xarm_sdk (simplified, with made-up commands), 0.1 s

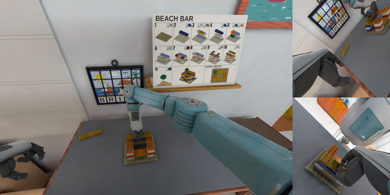R 502 -78 90, 0 1 -100, -99 15 0, 0, tips 18 37 106, 20 51 107, 7 44 74. L 438 303 154, 1 0 -100, -91 42 -1, 26, tips 15 -18 124, 15 -75 125, 7 -44 74. Base. Head -16 34. Camera 163 -22 549, 80 -23 -56, -28 -96 0
right.set_servo_cartesian([502.1, -77.8, 90.4, -179.8, 0.4, -98.9])
right.set_gripper_position(0)
right.move_thumb(17.6, 37.3, 105.8)
right.move_index(19.6, 51.1, 107.4)
right.move_middle(6.6, 43.6, 74.5)
left.set_servo_cartesian([437.7, 302.5, 153.6, -179.6, 0.2, -114.7])
left.set_gripper_position(230)
left.move_thumb(14.6, -18.4, 123.9)
left.move_index(14.8, -75.0, 125.1)
left.move_middle(6.5, -43.7, 74.1)
base.move(0.0, 0.0, 0.0)
head.move(-16.0, 33.9)

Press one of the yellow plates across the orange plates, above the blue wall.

right.set_servo_cartesian([504.1, -81.5, 70.4, -180.0, 0.3, -99.3])
right.set_gripper_position(3)
right.move_thumb(17.6, 40.3, 105.8)
right.move_index(19.6, 50.6, 108.0)
right.move_middle(6.5, 43.6, 74.6)
left.set_servo_cartesian([439.7, 301.1, 153.0, -179.8, 0.2, -114.7])
left.set_gripper_position(232)
left.move_thumb(14.8, -17.8, 124.0)
left.move_index(14.8, -74.8, 125.1)
left.move_middle(6.5, -43.8, 73.7)
base.move(-0.1, 0.0, 0.0)
head.move(-15.9, 33.9)
